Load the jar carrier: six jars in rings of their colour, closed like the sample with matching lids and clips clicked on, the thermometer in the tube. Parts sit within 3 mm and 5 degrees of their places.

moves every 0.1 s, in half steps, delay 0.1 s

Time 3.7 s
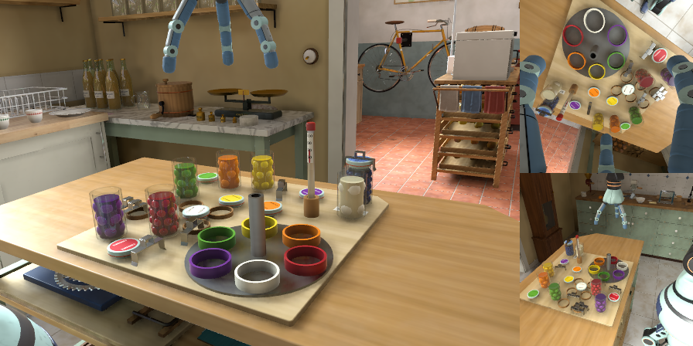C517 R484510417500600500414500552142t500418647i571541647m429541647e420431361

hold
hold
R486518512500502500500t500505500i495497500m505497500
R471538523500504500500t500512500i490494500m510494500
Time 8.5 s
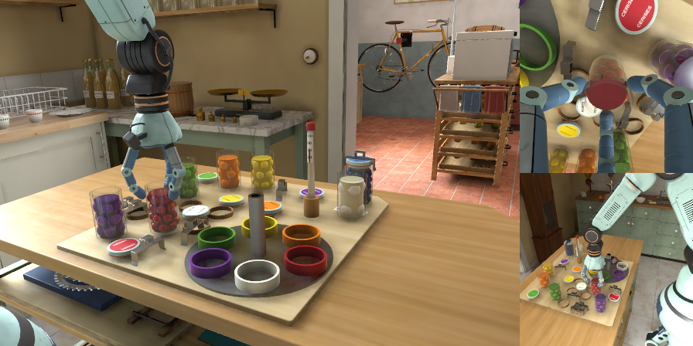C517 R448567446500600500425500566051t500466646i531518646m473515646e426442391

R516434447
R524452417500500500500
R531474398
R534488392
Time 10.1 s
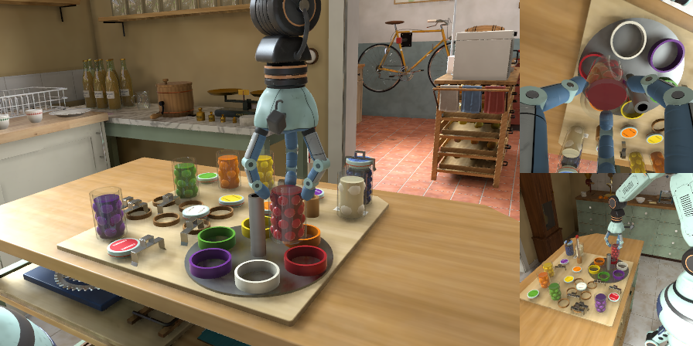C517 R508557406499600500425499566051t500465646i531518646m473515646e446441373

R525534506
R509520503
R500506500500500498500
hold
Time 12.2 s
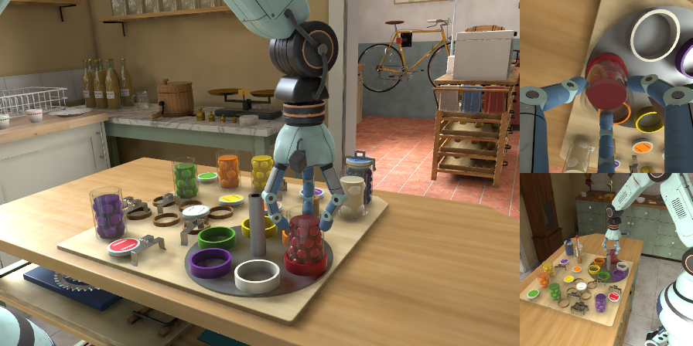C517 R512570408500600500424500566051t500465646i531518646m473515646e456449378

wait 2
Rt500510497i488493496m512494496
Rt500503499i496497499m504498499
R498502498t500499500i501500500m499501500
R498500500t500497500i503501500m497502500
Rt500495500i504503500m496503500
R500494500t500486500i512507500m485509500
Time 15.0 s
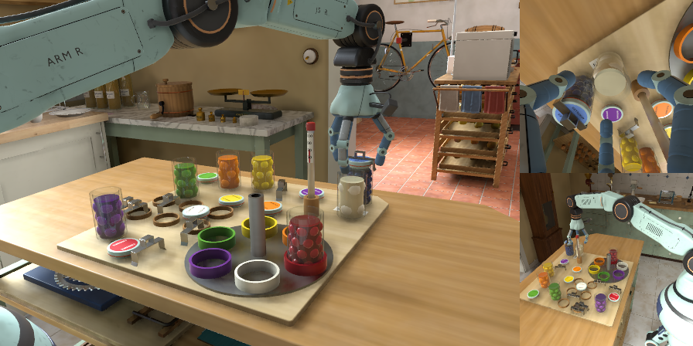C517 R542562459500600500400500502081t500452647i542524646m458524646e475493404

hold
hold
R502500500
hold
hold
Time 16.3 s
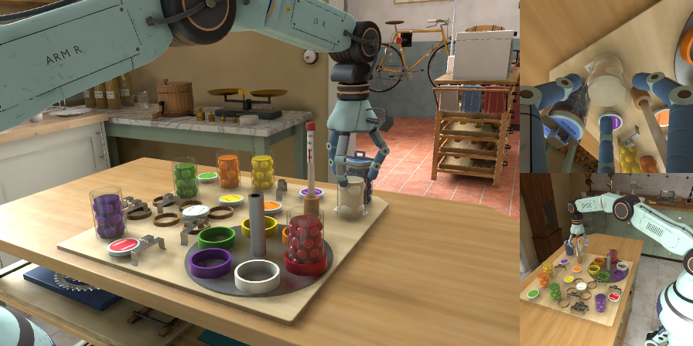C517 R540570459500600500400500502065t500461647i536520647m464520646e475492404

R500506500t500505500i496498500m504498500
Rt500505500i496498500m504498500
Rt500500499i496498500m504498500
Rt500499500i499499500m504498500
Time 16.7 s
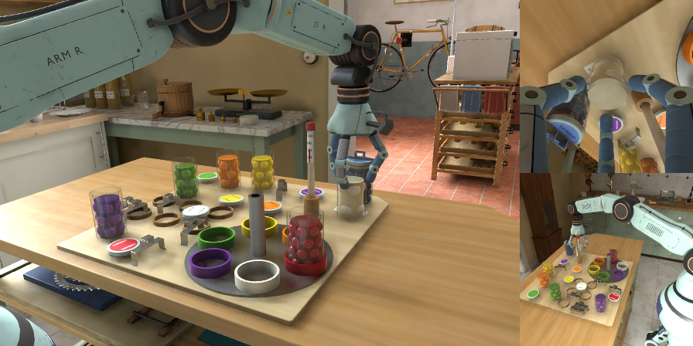C517 R540571459500600500400500502057t500464647i532519647m468519647e475492404

Rm504498500
Ri501500500m504498500
Rm501499500
Rt500505499i493496498m506496498
Rt500511497i486492496m512493496
Rt500514496i481489494m517490493
Ri483490494
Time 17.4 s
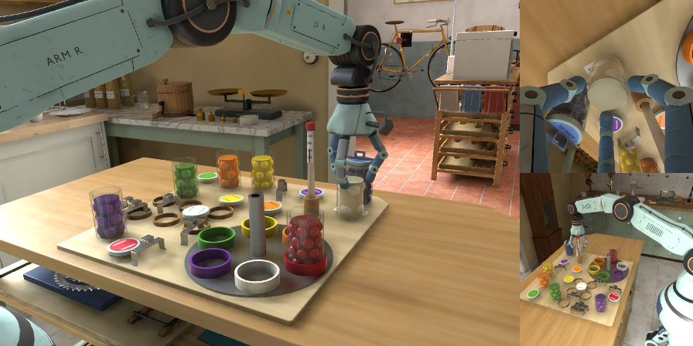C517 R540571459500600500400500502053t500465646i531518646m472516646e475492404

hold
hold
R500474498
R499448492500502500500
R492436463500510500500
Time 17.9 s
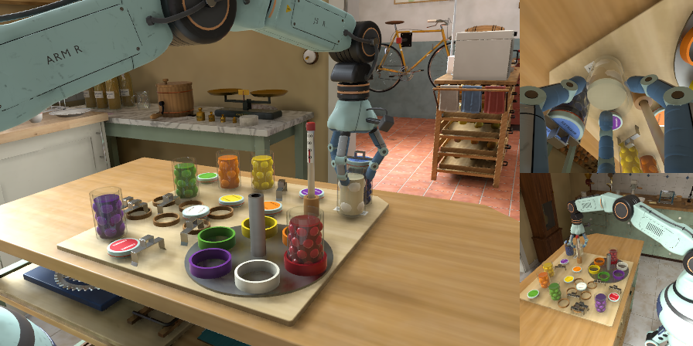C517 R540567459500600500400500502052t500465646i530518646m472516646e474492404

R483436430500520500500
R476436409500528500500
R475440399498532500500
R471444399498532502500
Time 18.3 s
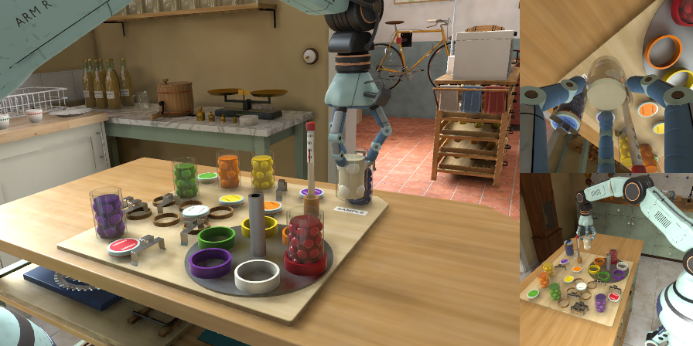C517 R536554442501600500402500519052t500465646i530518646m472516646e469472395

R465444402500532502500
R453444406498532500500
R444442413498532500500
R432442423498534502500
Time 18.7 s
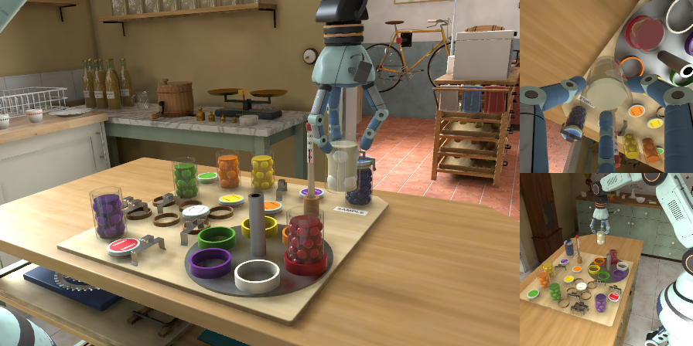C517 R527542421501600500409500542052t500465646i530518646m472516646e459452381

R423444431498534502500
R414448438498532500500
R409462445498532500500
R412502451498530502500
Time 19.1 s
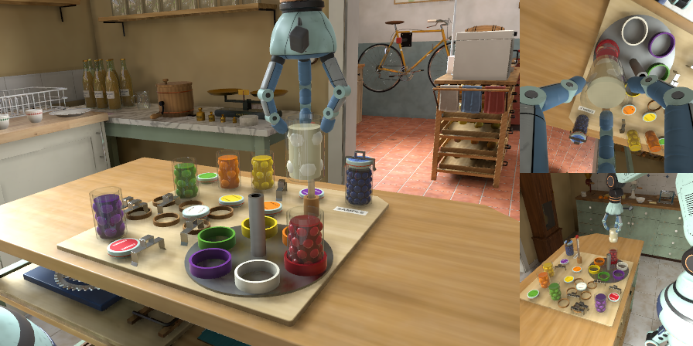C517 R510531406501600500423501563051t500465646i530518646m473516646e441438369

R421546457498526502500
R445582472500520502500
R467600483500512502500i485489494
R482602491498506502500
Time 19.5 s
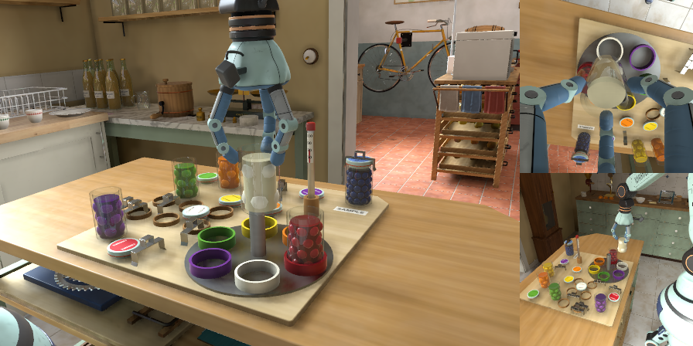C517 R495544398500600501435500576051t500465646i530518646m473516646e430433364

R491588495
R496564499
R498542498t500513496m514492495
R500520500
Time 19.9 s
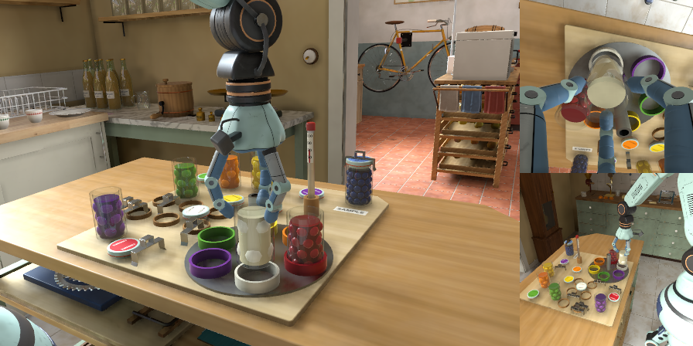C517 R493561397500600500437500577051t500465646i530518646m473516646e439437369

R500506500
hold
Ri485488494
hold
R500500498
R499502496
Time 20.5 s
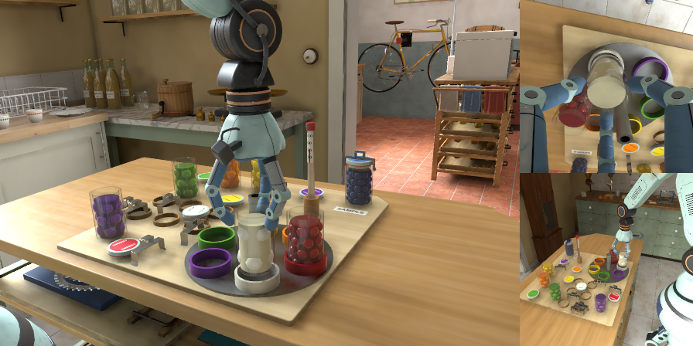C517 R493563397500600500436500577051t500465646i530518646m473516646e440438370

R500506498
R500508500
R500508500
R500508500
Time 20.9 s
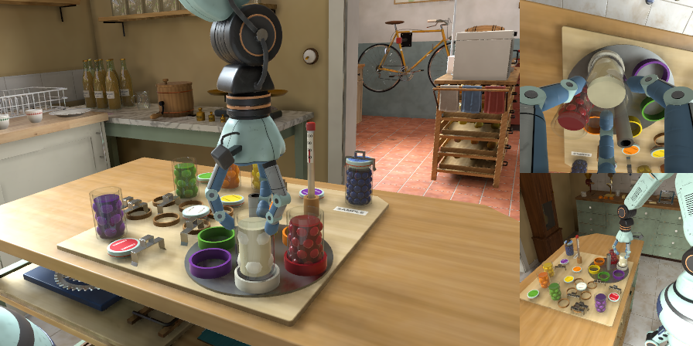C517 R493565397500600500436500577051t500465646i530518646m473516646e441438370

R500508500
R500510500500502500500
R500510500
R500508500
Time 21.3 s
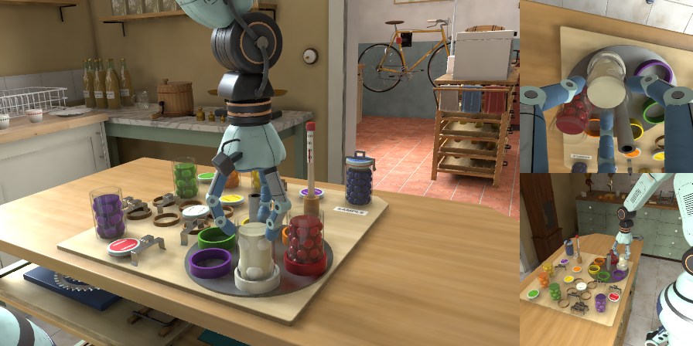C517 R493567397500600500437500578051t500465646i530518646m473516646e443439371

R498508500
R498508498
Ri486488494
hold
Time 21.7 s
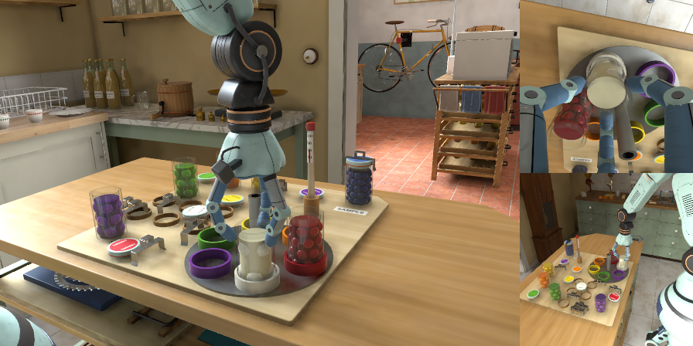C517 R493569397500600500437500578051t500465646i530518646m473516646e444440371

R500502500
hold
R500504500t500510497i489490496m510493496
R500502498t500503499i496497499m503498499
Rt500499500i501501500m499500500
R500500500t500497500i503502500m497502500
R500498500t500495500i504502500m496502500
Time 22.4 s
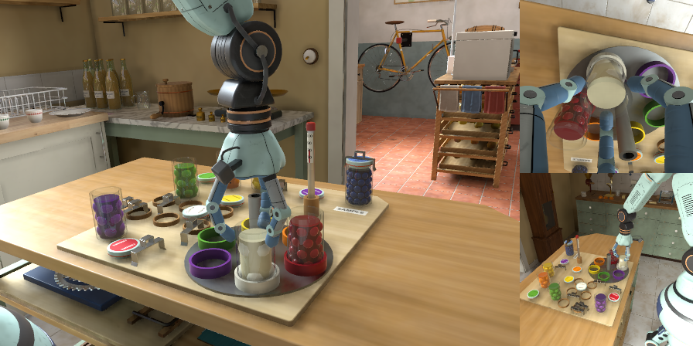C517 R493569397500600500437500578053t500464646i531518646m472516646e444440371

Rt500486500i512506500m485509500
R500492500t500489500i509505500m487508500
R500474500t500493500m490506500
R499454504m496502500
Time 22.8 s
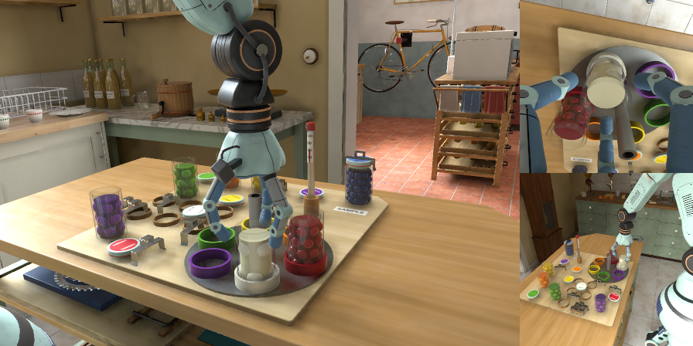C517 R493569397500600500437500578076t500452646i540523646m462522646e443440371

R496440527
R492436554502500500500
R487452587502500502500
R484476610503498504500
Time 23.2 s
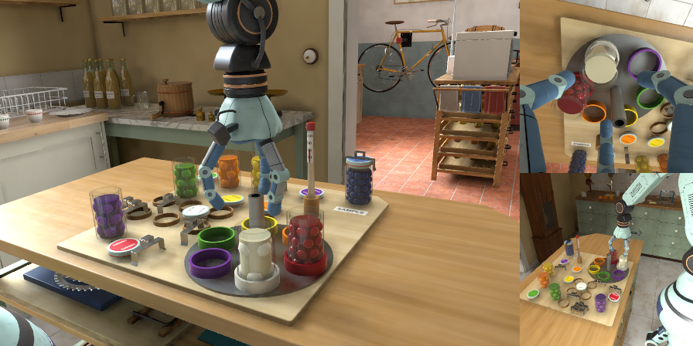C517 R492556403500600500437500578081t500451646i542524646m458524646e436436369

R484488622503498504500
R482492624505500503500
R480496624
R480498624505500503500
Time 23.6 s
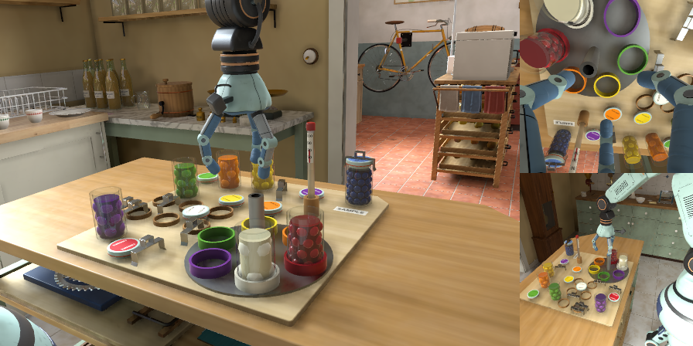C517 R488552428498600502437498577081t500451646i542524646m458524646e438440379

R482498624505500503500
R482500624507500503500
R480502624
R480502624505500503500
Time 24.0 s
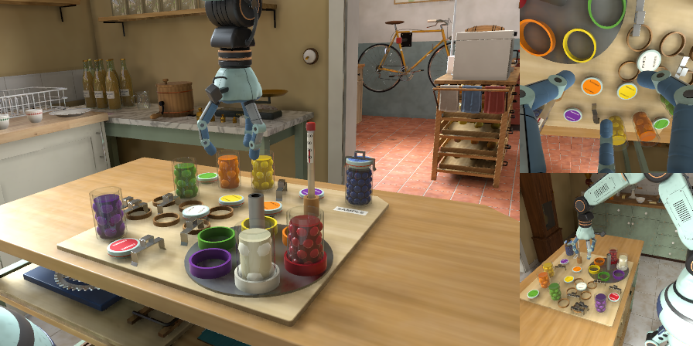C517 R484552455496600504437495577081t500451646i542524646m458524646e440448392

R482504624505500503500
R484508622507500503500
R482512622
R483516618504500501500
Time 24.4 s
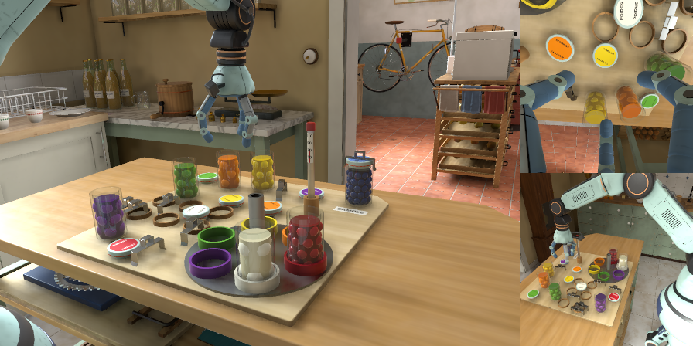C517 R480552483494600506437492577081t500451646i542524646m458524646e443461408

R484524608504500501500
R487528589504500501500
R493532560504500501500
R497532533
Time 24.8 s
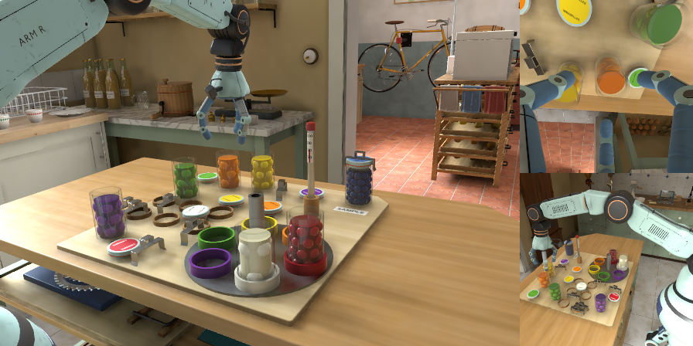C517 R476557506493599508437490577081t500451646i542524646m458524646e444483424

R500520514
R501506504
hold
hold
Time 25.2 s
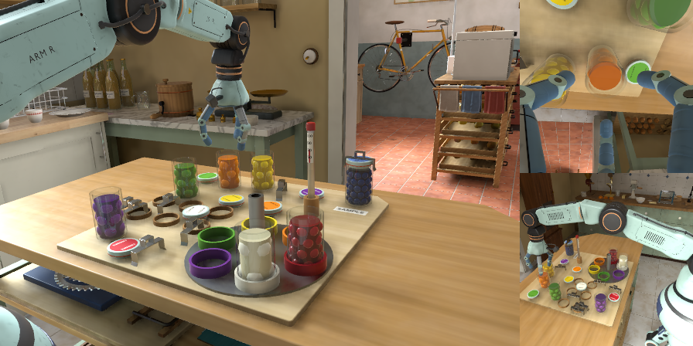C517 R476561511493599509437489577081t500451646i542524646m458524646e444491427

R498518498t500505500i496497500m504497500
R495534497502502502500
R495538497t500505500m504498500
R500532498t500505500i496498500m504498500
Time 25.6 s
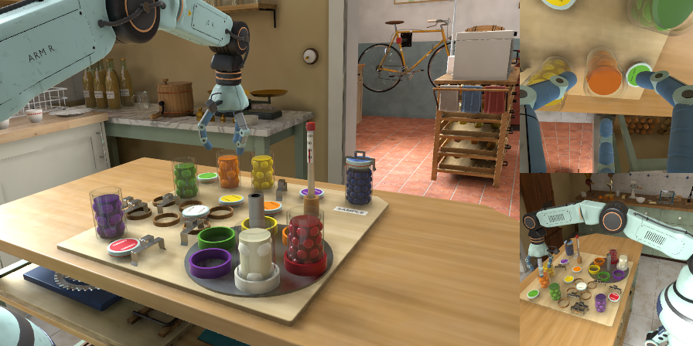C517 R475565510492599509438488577075t500454646i539523646m460523646e444490427

R500526500t500505500i496498500m504498500
R500520500i496498500m504498500
R500514500t500504500i496498500m504498500
R500508500t500504500i496498500m504498500
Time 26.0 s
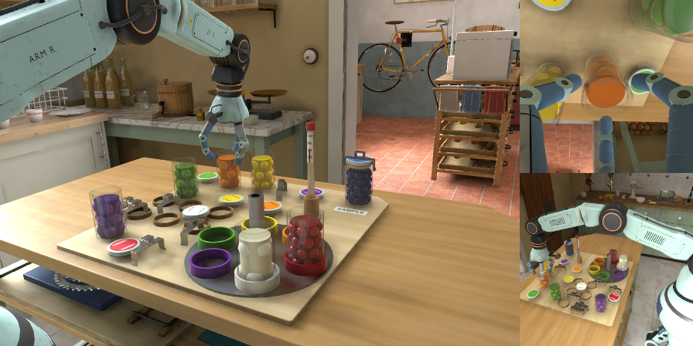C517 R475571510492599510438487577065t500460646i535520646m464520646e444491427

Rt500504500i496498500m504498500
Rt500504500i496498500m504498500
Rt500499500i501500500m504498500
Ri501500500m504498500
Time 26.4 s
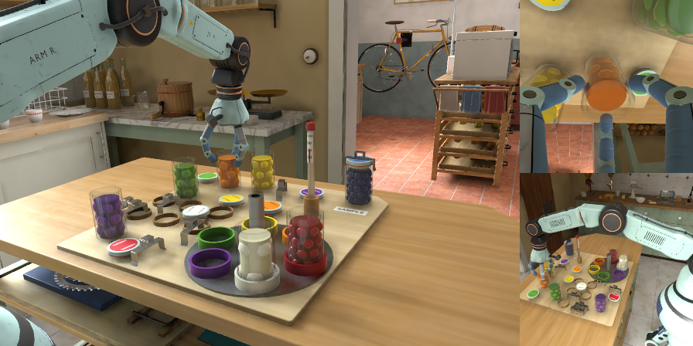C517 R475572510492599510438487577058t500463646i532519646m468518646e444492427

Rm504498500
Rm504498500
Rm499500500
Rt500505499i493496498m506496498
Rt500511497i486492496m512493495
Rt500514496i482490494m517490493
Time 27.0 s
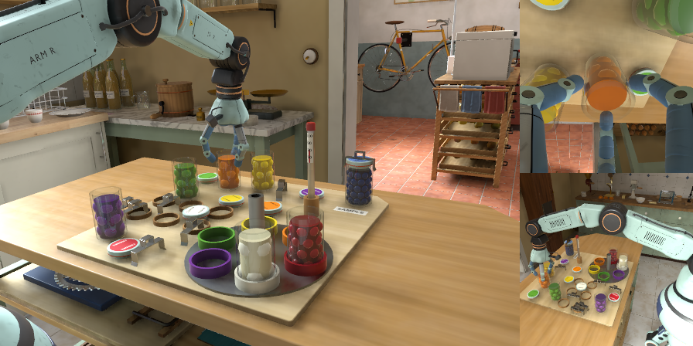C517 R475572510492599510438487577056t500462646i533519646m472516646e444492427

Rm516491494
Rt500512497
hold
hold
R500478498
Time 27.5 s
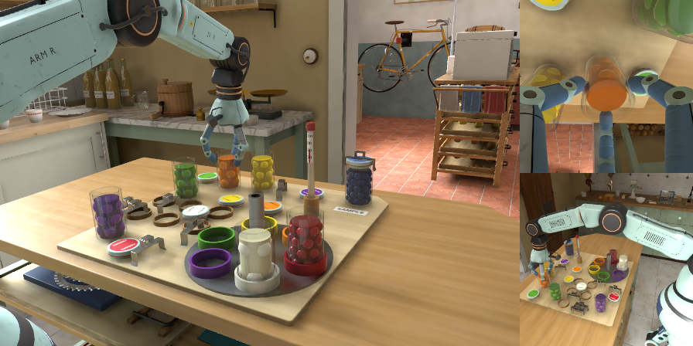C517 R475572510492599510438487577052t500465646i531518646m473515646e444492427

R501456492
R502454461
R505466426
R505476402
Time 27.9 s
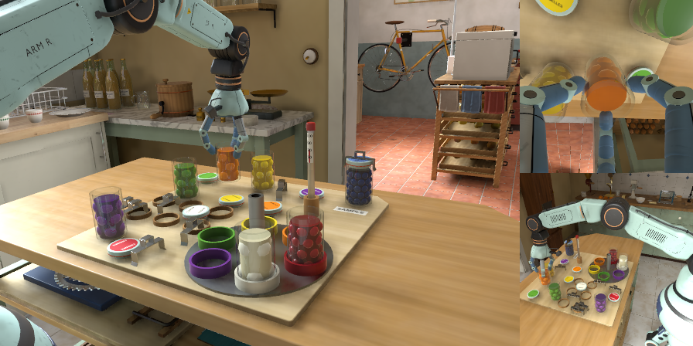C517 R475565507492599510438487577052t500464646i531518646m473515646e444484424

R508486394
R510492393
R514494395
R521494396
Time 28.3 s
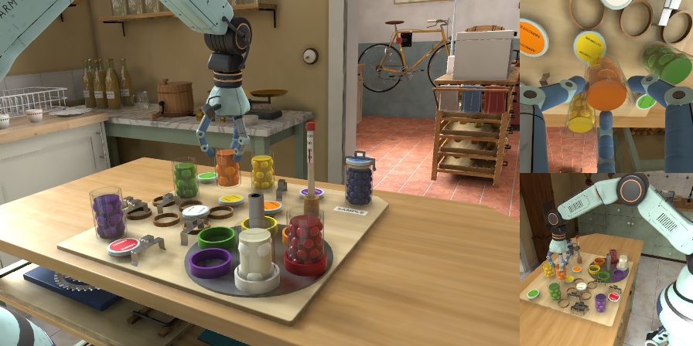C517 R477562484492599511438487577052t500464646i531518646m473515646e443463410

R531494396i485490495m516493495
R542496403496498499500
R553496407
R562494414498500500500
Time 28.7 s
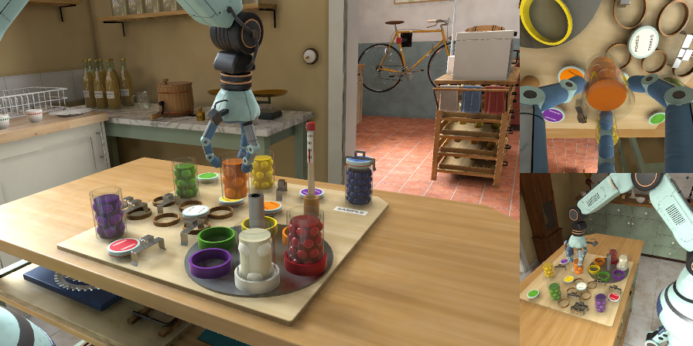C517 R484562462492599510437487577052t500464646i531518646m474515646e444453397

R569494419
R573496422
R576500426
R569502435
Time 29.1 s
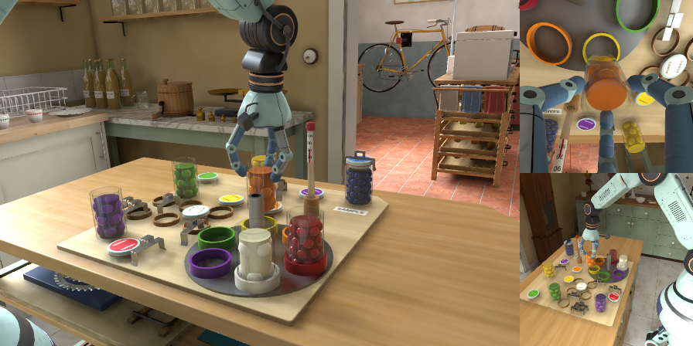C517 R498561443492599510437487577052t500464646i532517646m474515646e450451389

R558506445
R542512459
R527514476
R513508490i483491495m514492494
